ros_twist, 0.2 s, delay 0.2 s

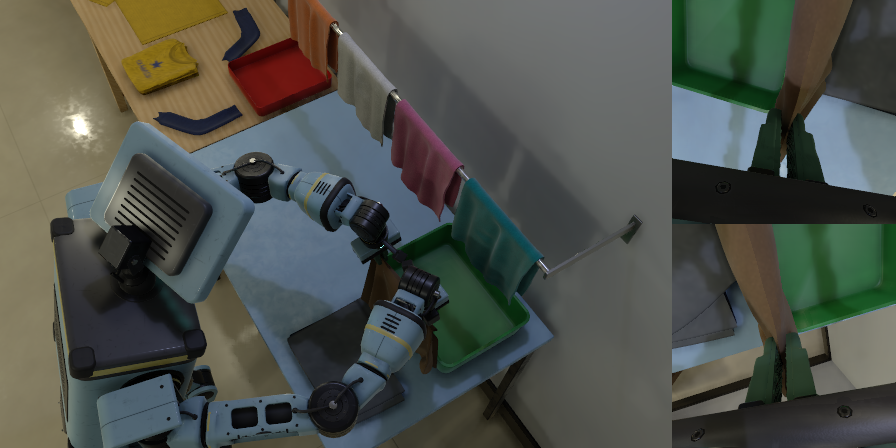R 657 -154 284, 20 4 -98, 96 19 20, 6. L 620 37 281, 20 3 -98, -96 -18 -21, 7. Base. Camera 242 -726 1730, 18 52 -84, 94 -33 -1

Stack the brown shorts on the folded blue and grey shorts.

right_twist: {linear: {x: -0.073, y: -0.015, z: -0.091}, angular: {x: 0.02, y: -0.11, z: 0.00}}
right_gripper: {position: 0.004}
left_twist: {linear: {x: -0.074, y: -0.013, z: -0.091}, angular: {x: 0.01, y: -0.11, z: 0.00}}
left_gripper: {position: 0.007}
cmd_vel: {linear: {x: 0.000, y: 0.000}, angular: {z: 0.00}}
